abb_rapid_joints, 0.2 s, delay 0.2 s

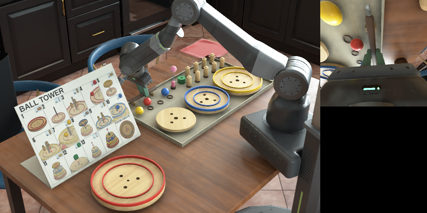R joints -43 68 63 -20 58 -55, 591 325 38, 11 -29 -95, 94 35 0, 15. Torso joints 478. Base. Camera -1066 1063 1152, 75 -37 -55, -44 -90 -1
MoveAbsJ [-43.1,67.8,62.7,-19.7,58.3,-55.4], vmax, fine, tool0;
g_MoveTo 14.6;
Set_torso [478.3];
Set_base [0.0,0.0,0.0];

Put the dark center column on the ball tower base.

MoveAbsJ [-42.7,61.4,61.0,-10.2,68.3,-67.7], vmax, fine, tool0;
g_MoveTo 0.4;
